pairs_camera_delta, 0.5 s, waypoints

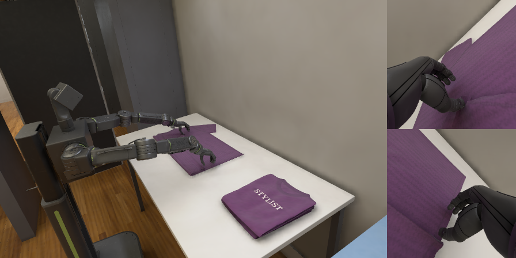R 83 197 1421, 16 89 42, 87 -33 37, 37, tips 12 15 104, 18 64 105, 3 64 105, -10 65 102, -23 67 92. L -60 23 1863, 36 79 50, -80 53 -26, 38, tips 12 -14 104, 18 -65 106, 3 -65 105, -10 -65 102, -23 -67 92. Base. Camera 804, -12 -91 -41

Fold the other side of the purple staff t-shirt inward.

R: position x=+6 y=-43 z=-12 rotation rx=+1.0 ry=+0.7 rz=-1.7 grip=+12 thumb thumb_x=+1 thumb_y=-6 thumb_z=+0 index index_x=+0 index_y=+5 index_z=+0 middle middle_x=+0 middle_y=+6 middle_z=+0 ring ring_x=+0 ring_y=+6 ring_z=+0 little little_x=+0 little_y=+5 little_z=+0 | L: position x=+0 y=-40 z=-15 rotation rx=+1.4 ry=+1.0 rz=-2.6 grip=+11 thumb thumb_x=+0 thumb_y=+6 thumb_z=+0 index index_x=+0 index_y=-5 index_z=+0 middle middle_x=+0 middle_y=-4 middle_z=+0 ring ring_x=+0 ring_y=-5 ring_z=+0 little little_x=+0 little_y=-5 little_z=+0
